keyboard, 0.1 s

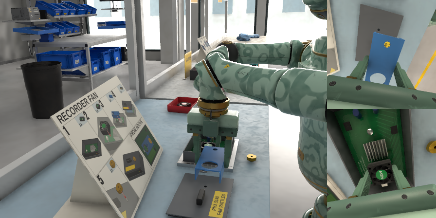R 131 425 934, 1 100 0, 95 -1 -30, 49. L 105 346 683, -1 100 1, 96 1 -29, 57. Camera 1350, -1 30 95, 100 3 0

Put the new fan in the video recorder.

R> f3 w1 x8 L> x6
